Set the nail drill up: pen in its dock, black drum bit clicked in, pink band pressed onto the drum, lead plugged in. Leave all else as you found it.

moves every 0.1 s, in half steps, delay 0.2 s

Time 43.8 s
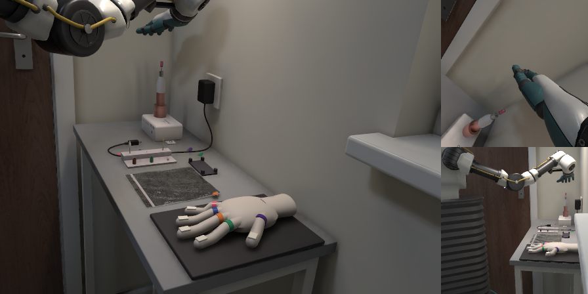C520 R462531515495594533442470576023t560602575i526635606m504646609r483638605l459618590e432513423

Rt479472518i496450446m501427444r506417449l517422475
Rt480480512i499487465m500474451r504458443l513447452
Rt488490504m500497480r501493468l507485459
Rt496496502i500501495m500500493l503501483
Rt499498500m500501495r500501495
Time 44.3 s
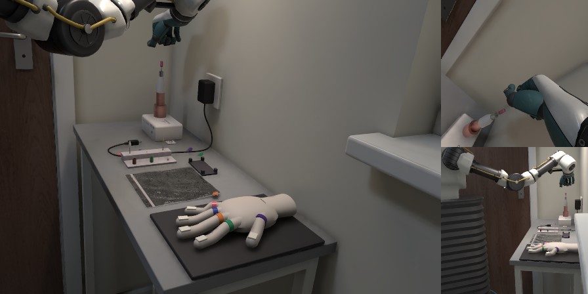C520 R462531515495594533442470576000t537568602i521541568m505540570r490536567l477536563e432513423

R498500498t499499500r500502496
R496506500t501499499r500501497
R496516500t499500499
R496528498
R498536498t499500500
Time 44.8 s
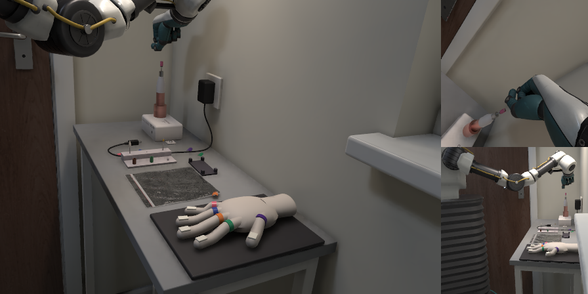C520 R462533515495594533443470576000t536565602i521542564m505540564r490538559l478538555e432514423

R498540498
R498534500
R496528500
R496524498
R496522498
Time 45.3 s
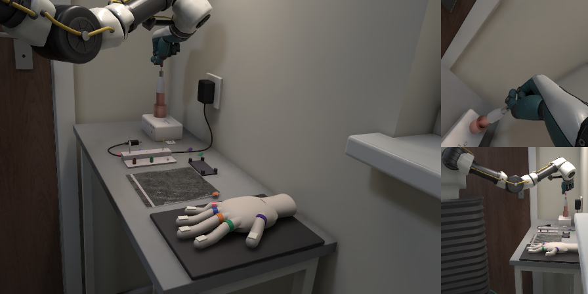C520 R462542515495594533443470576000t535565602i521542564m505540564r490538559l478538554e431517422

R498522498
R498530498
Ri500499501
R500522496m501499501
R500506498
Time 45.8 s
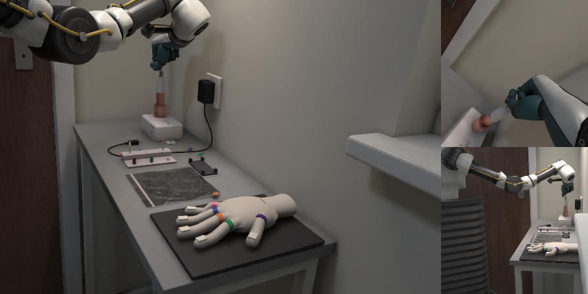C520 R462545515495594535442469576000t535565602i521543562m505541563r490538559l478538554e431517422

R500482498m501499502
R498456498i499499502
R496430498i500500501
R494430497m499500500
R496448496
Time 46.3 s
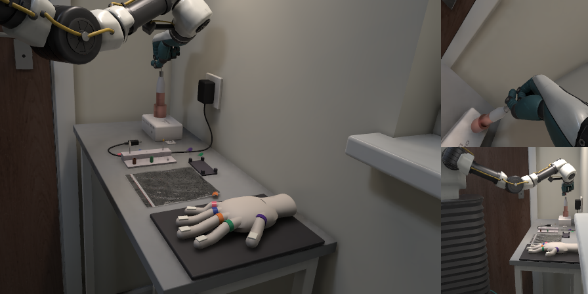C520 R463540515495594533443470576000t535565602i520542564m506540565r490538559l478538554e432516422

R496470498
R498488500
hold
hold
hold
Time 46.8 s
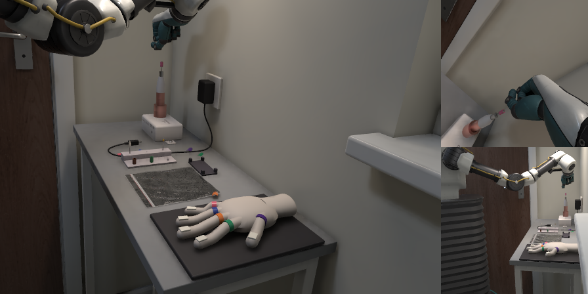C520 R462531515495594533443470576000t535565602i521542564m505540565r490538559l478538554e432513423

hold
hold
Rt500499501i500498503
Rt499487512i499493524m500499512
Rt495464522i501512552m500509538r500500501l500500501
Rt486440520i504551557m500542556r500502505
